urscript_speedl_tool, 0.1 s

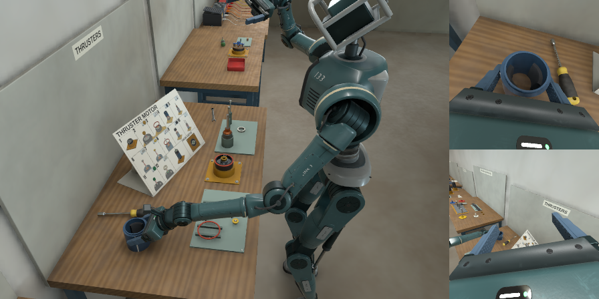R 52 335 1271, -81 7 -58, -56 -41 72, 110. L -301 932 770, -82 56 13, 16 0 99, 85. Base. Camera 990, 0 60 80, 100 0 0

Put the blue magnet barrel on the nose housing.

speedl(in_tool([0.000, 0.000, 0.000, 0.00, 0.00, 0.00]), a=5) # right
rq_move(0) # right
speedl(in_tool([-0.001, 0.006, 0.001, -0.03, -0.01, 0.01]), a=5) # left
rq_move(87) # left
set_base([0.000, 0.000, 0.00])
